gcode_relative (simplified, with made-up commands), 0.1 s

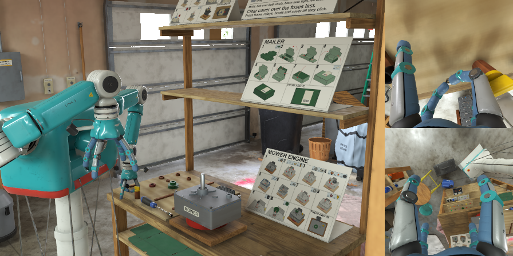R 388 -326 444, 0 1 -100, 0 100 1, 126, tips 0 -73 123, 72 0 123, 0 72 123, -72 0 123. L 13 469 27, 0 -1 -100, 100 -6 0, 6, tips 0 10 110, 87 0 116, 0 -10 110, -83 0 118. Base. Camera 906 -1187 751, -31 93 -21, 95 32 -2

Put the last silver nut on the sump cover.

T2 G91 G1 X-0.5 Y-0.2 Z0.3 A0.0 B0.0 C0.0 S0.0
T2 M100 (ring) 1.2 0.0 0.4
